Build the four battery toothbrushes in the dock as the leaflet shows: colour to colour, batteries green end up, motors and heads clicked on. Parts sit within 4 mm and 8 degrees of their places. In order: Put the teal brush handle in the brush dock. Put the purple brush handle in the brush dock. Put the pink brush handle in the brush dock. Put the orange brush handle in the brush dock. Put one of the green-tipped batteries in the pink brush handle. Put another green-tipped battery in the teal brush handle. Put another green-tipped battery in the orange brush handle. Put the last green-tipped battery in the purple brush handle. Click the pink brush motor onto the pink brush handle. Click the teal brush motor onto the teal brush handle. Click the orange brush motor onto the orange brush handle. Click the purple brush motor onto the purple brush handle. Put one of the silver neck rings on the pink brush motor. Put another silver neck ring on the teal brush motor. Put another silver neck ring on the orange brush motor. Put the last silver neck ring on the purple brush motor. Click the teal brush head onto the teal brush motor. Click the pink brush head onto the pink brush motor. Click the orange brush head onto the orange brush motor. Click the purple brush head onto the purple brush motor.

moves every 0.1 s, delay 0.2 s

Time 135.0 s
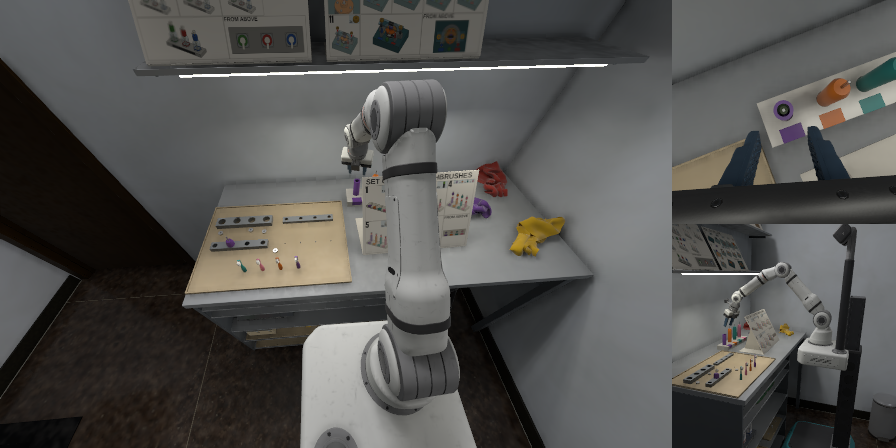C550 R519645433508592539598500482046e525540333

R451509476499491500500
R450509476500490501500
R450508476500490501500
R451508476500490500500
R451509476500490500500
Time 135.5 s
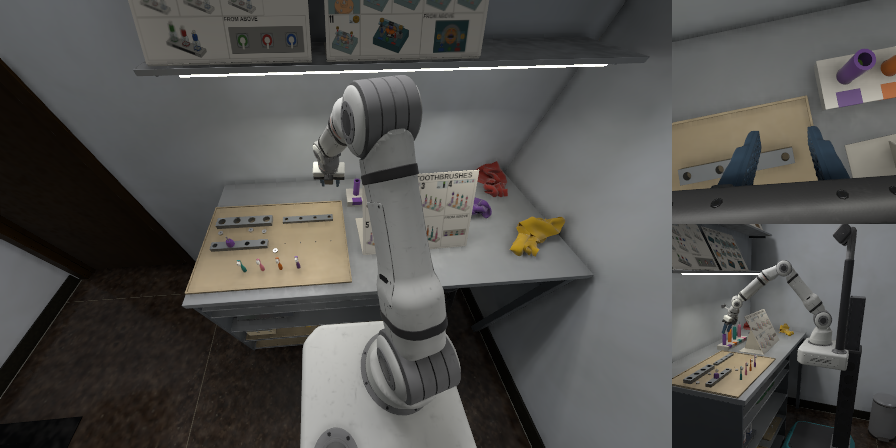C550 R491650420501592540600500499046e514538328

R450509475499490501500
R450508475499490501500
R450509476500490500500
R450509476500490500500
R450509476500490501500
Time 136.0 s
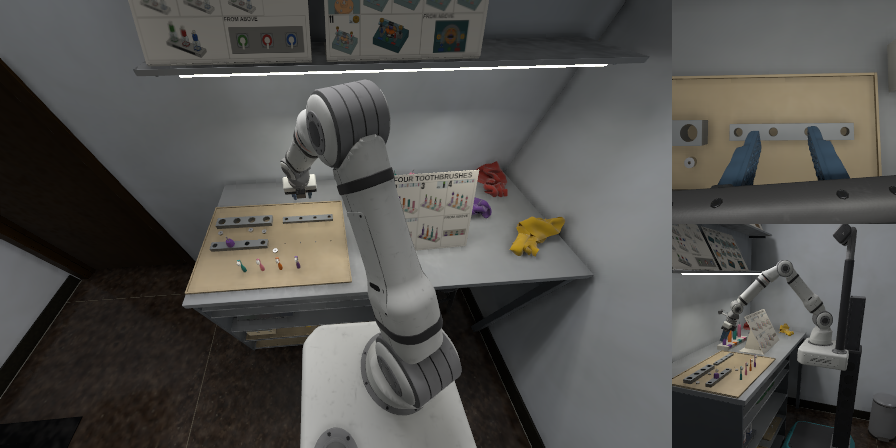C550 R464654407493592539598499518046e502539324

R450509475500490501500
R450508475500490500500
R450508476500490500500
R451509476500490500500
R451508476500490501500
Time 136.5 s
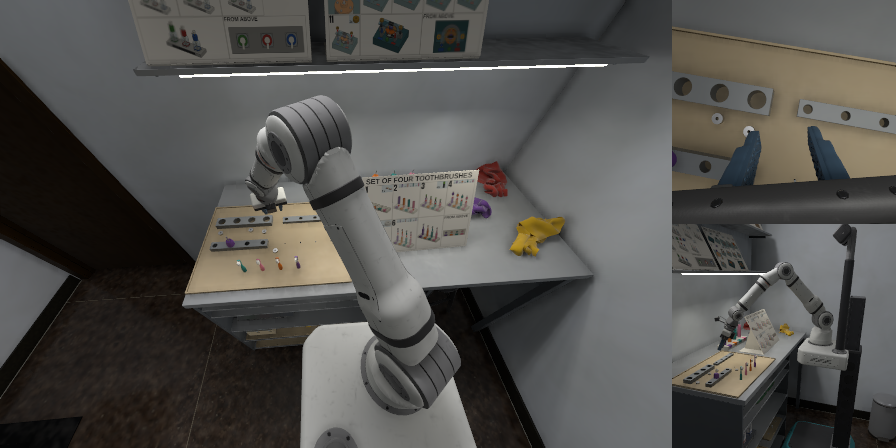C550 R437659394486592537593499536046e489543320

R451509475499491501500
R451508475499491500500
R451509476500491500500
R454508477500492501500
R464506482500494501500
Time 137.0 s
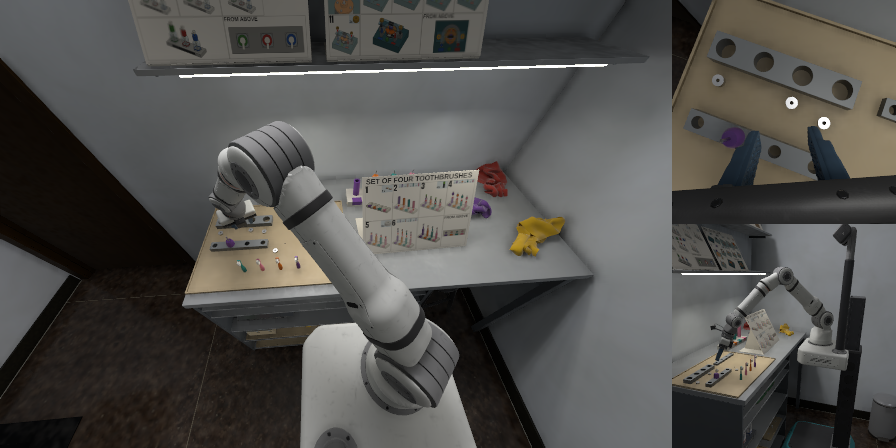C550 R409664381480592534586499552046e476551315

R476504488500496500500
R488502494500498500500
R496500498500499501500
hold
hold
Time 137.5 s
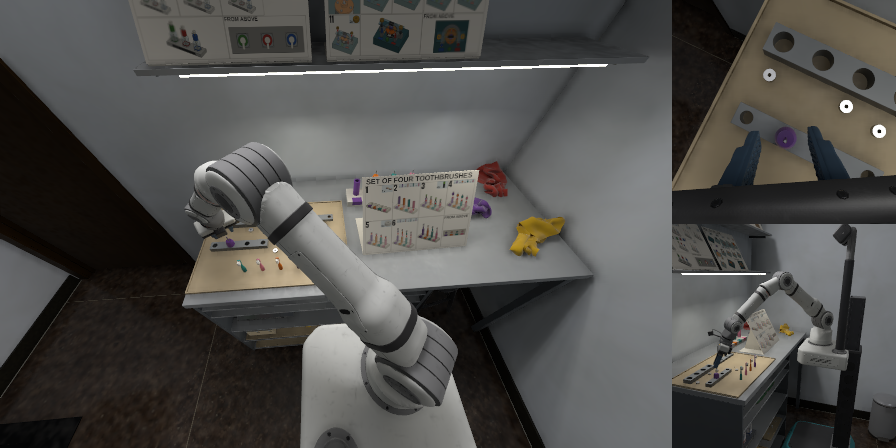C550 R398666376478592532582500557046e470555313

hold
hold
R501510500
R500522500
R500530500
R500530500
